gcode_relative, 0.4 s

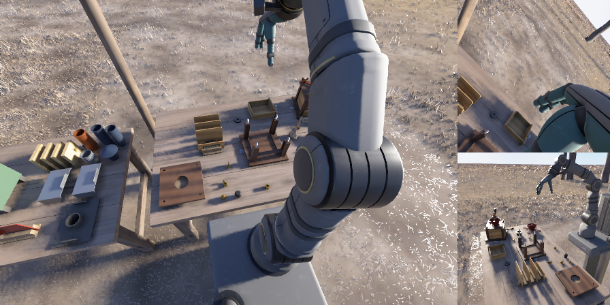R 462 -43 1309, 0 0 -100, 100 0 0, 81, tips 13 -10 103, 18 89 104, 3 90 105. Base. Head -11 54. Camera 10 145 1526, 57 -12 -81, -20 -98 0

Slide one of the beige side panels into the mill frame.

G91 G1 X34.3 Y27.2 Z-20.5 A-0.1 B-0.3 C0.0 S69.0
M100 (thumb) 0.0 10.3 1.1
M100 (index) 0.0 -10.2 1.1
M100 (middle) 0.0 -10.8 0.0
